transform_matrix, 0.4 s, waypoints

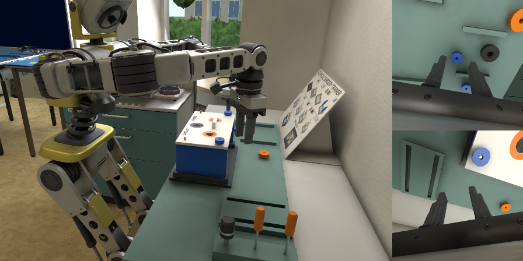R 531 -126 187, 0 0 -100, -55 84 0, 40. L 462 307 84, 0 0 -100, -100 6 0, 40. Base. Camera 567 -849 496, -21 90 -39, 97 24 2
right matrix: -0.835 -0.550 -0.002 0.531 -0.550 0.835 0.001 -0.126 0.001 0.002 -1.000 0.187; gripper: 0.040
left matrix: -0.061 -0.998 -0.003 0.462 -0.998 0.061 -0.001 0.307 0.001 0.003 -1.000 0.084; gripper: 0.040
base: 0.000 0.000 0.000

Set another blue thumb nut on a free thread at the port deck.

right matrix: -0.367 -0.930 0.003 0.557 -0.930 0.367 0.003 -0.132 -0.004 -0.002 -1.000 0.177
left matrix: 0.034 -0.999 -0.003 0.461 -0.999 -0.034 -0.002 0.319 0.002 0.003 -1.000 0.072
